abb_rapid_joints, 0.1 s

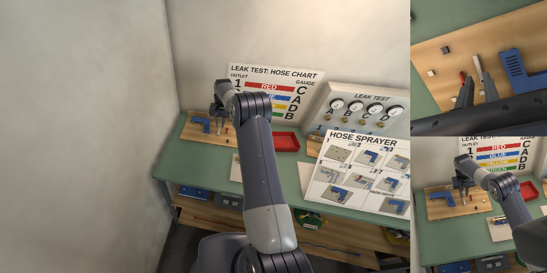R joints -8 66 40 0 74 19, 688 89 885, -1 0 -100, 18 98 0, 19. Torso joints 503. Base. Camera 22 156 1527, 67 1 -74, 2 -100 0
MoveAbsJ [-8.0,66.1,40.3,0.0,74.1,18.6], vmax, fine, tool0;
g_MoveTo 18.8;
Set_torso [502.6];
Set_base [0.0,0.0,0.0];

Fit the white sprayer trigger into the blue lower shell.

MoveAbsJ [-8.1,66.9,39.3,0.0,74.0,18.6], vmax, fine, tool0;
Set_base [0.0,-0.2,0.0];
